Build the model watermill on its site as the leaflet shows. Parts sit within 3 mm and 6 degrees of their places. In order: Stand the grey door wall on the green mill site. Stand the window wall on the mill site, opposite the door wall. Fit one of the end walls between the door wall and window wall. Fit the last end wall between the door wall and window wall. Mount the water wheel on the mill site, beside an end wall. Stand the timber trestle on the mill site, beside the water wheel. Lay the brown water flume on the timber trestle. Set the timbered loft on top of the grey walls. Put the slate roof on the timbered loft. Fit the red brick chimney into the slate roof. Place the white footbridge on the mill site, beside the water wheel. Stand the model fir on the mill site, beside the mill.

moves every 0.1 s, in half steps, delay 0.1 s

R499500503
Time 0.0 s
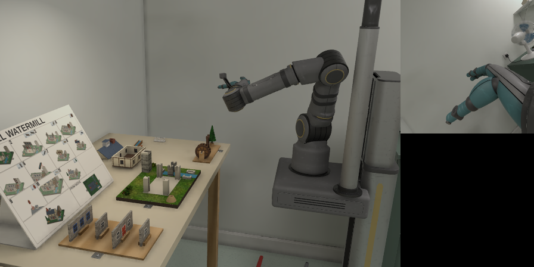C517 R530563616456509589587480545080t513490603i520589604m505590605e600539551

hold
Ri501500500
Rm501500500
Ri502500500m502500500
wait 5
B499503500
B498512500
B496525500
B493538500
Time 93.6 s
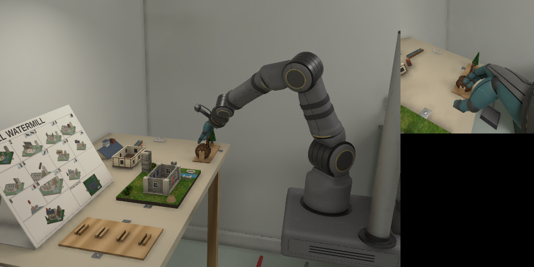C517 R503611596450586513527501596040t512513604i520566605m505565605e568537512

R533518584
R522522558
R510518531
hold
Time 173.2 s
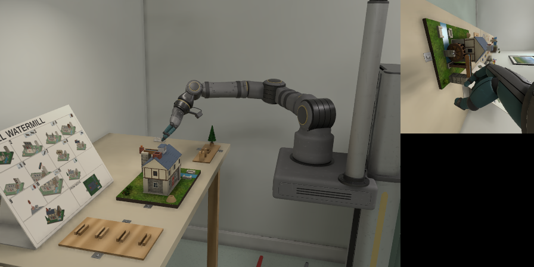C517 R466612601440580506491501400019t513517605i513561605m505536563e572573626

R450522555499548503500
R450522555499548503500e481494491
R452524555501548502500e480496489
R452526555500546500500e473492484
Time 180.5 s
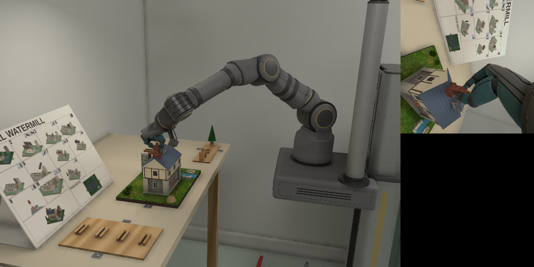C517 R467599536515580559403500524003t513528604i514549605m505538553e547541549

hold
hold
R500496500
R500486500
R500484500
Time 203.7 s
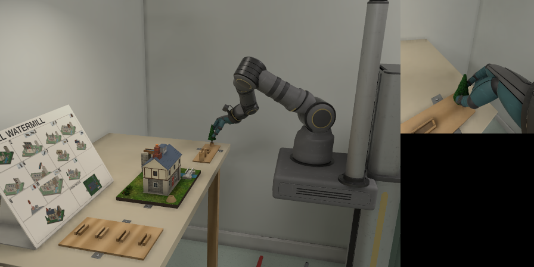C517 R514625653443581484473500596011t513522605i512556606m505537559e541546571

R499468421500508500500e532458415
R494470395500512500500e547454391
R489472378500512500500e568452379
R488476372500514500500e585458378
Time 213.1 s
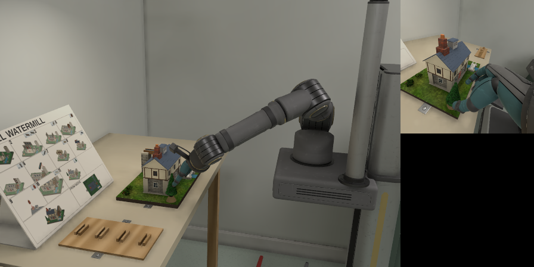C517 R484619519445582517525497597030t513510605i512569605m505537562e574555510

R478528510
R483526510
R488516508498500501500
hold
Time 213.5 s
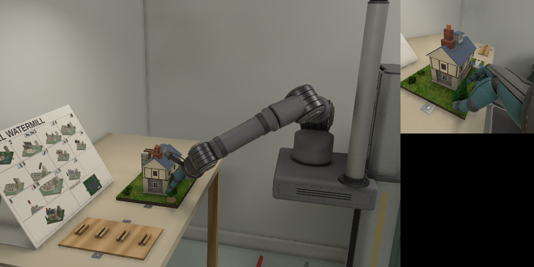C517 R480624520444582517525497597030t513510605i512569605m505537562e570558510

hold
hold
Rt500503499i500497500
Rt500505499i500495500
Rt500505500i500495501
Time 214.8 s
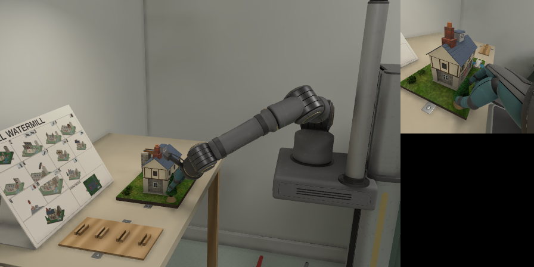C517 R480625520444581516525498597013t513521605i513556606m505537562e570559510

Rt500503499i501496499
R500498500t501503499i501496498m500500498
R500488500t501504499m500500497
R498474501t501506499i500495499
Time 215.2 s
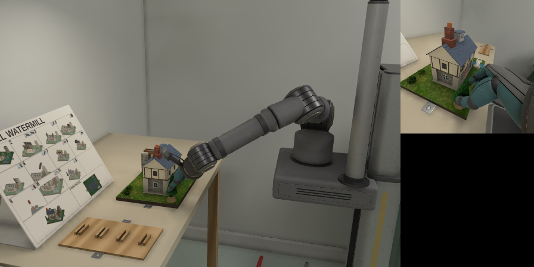C517 R480625520444581516525498597012t513521604i513555605m505537561e570559510

R499458503499500498500m500500497
R498452505498500496500
R498460505498500495500i501494499m500500498
R496476506497500493500
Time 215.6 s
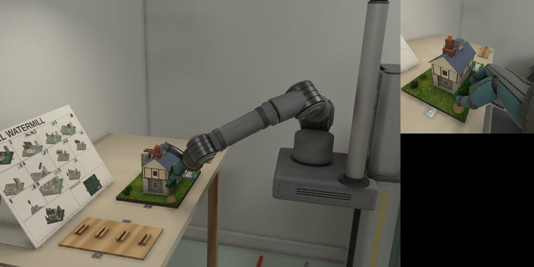C517 R480618520445582516525498597011t513521604i512555606m505537558e570556511

R495500504m500500499
R497518503
R499520503
hold
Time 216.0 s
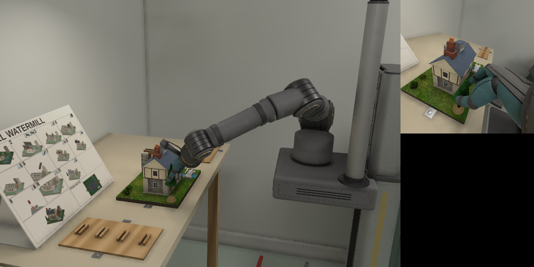C517 R479618521448584515525499597011t513521604i513555606m505537557e569555513

hold
R499500503
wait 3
R499504503499500498500t500504499i500496499
R499512503498500496500
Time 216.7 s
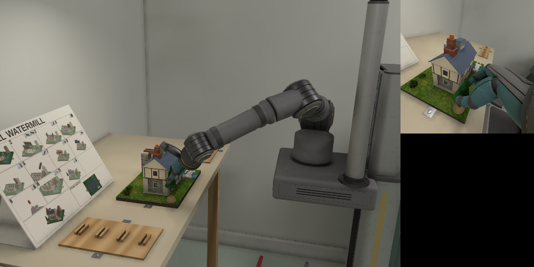C517 R479619521447584515525499597011t513521604i513555606m505537557e569555512

R499516503t500503499i500497499m500500501
R499516503
R501516502499500498500m500500502
R501516502
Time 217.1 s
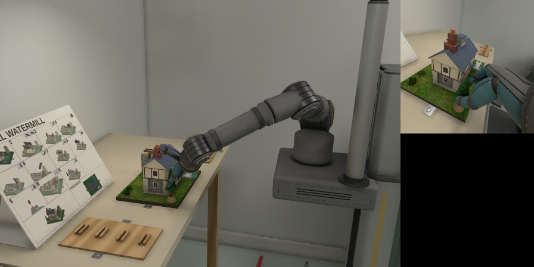C517 R479622521449585514525499597012t513521604i513555605m505537558e568556512

R501516502t500502500i500498500
R499514503m500500501
Rm500500501
hold
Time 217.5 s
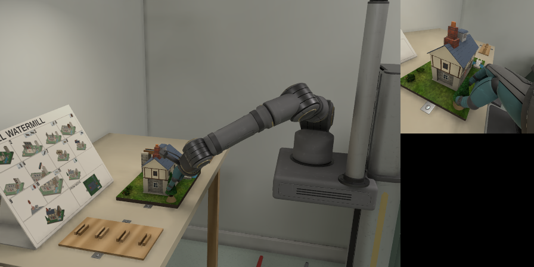C517 R479625521449585514525499597012t513521604i512555606m505537559e567558512

Rm500500501
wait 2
Rt500501500i500499500
Rt500501500i500501500
Rt500499500
Rt500498500i500502500
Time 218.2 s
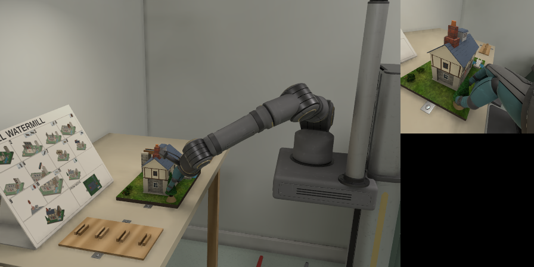C517 R479625521449585514525499597013t513521605i512556606m505537560e567558512

Rt500497500i500502500
Rt500496500i500503500
Rt500492500i500509500
Rt500490500i500511499m500500501
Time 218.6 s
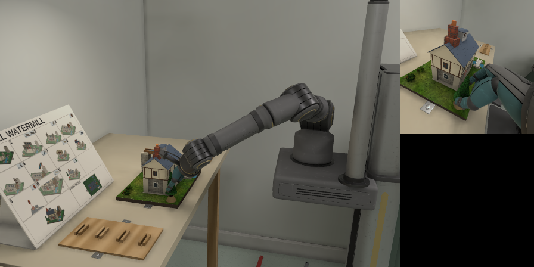C517 R479625521449585514525499597019t513516605i513560606m505537560e567558512

Rt500494500m500500502
hold
hold
hold
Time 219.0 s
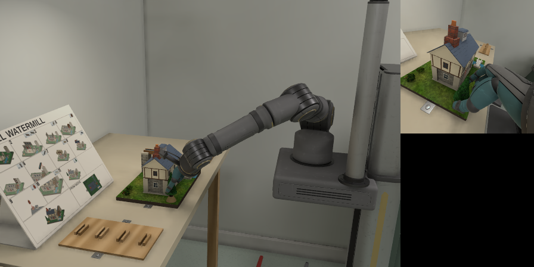C517 R479625521449585514525499597030t513510605i512569605m505537562e567558512

R504492500
R513478499
R523464496
R526454495
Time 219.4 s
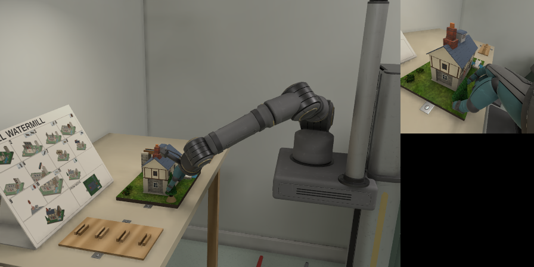C517 R480623521449585514525499597030t513510605i512569605m505537562e568557512

R528450494
R526446495
R526434495
R528416494
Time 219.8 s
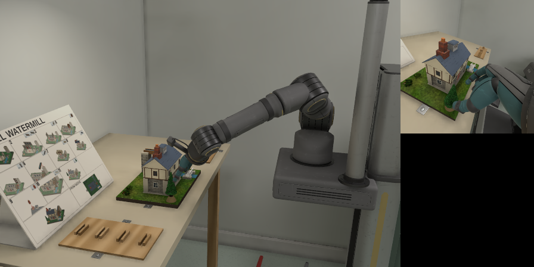C517 R485614519449585514525499597030t513510605i512569605m505537562e573551513

R530400493
R531394495
R527406497
R521426497
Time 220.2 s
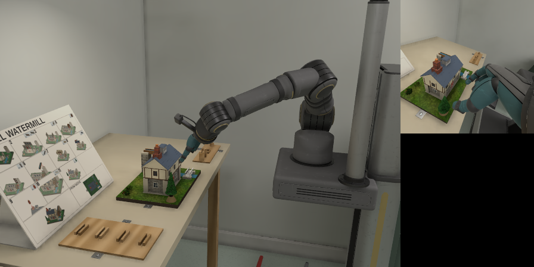C517 R490597518449585514525499597030t513510605i512569605m505537562e579543516

R513452499
hold
hold
hold
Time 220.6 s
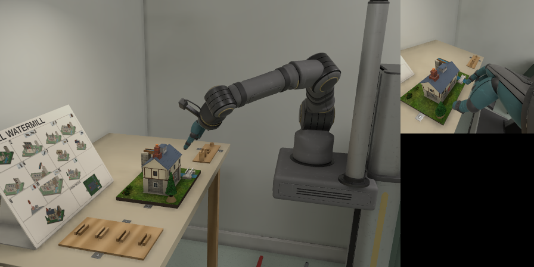C517 R493589517449585514525499597030t513510605i512569605m505537562e582538518

hold
hold
hold
hold
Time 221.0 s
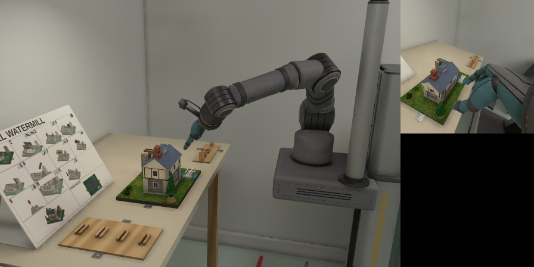C517 R493589517449585514525499597030t513510605i512569605m505537562e582538518

hold
hold
hold
hold
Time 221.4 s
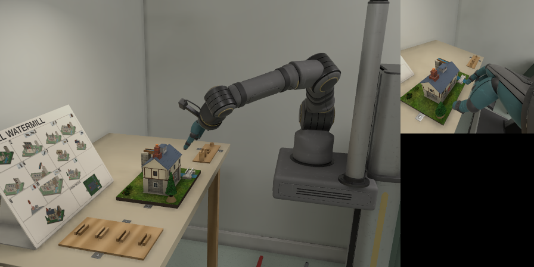C517 R493589517449585514525499597030t513510605i512569605m505537562e582538518

done
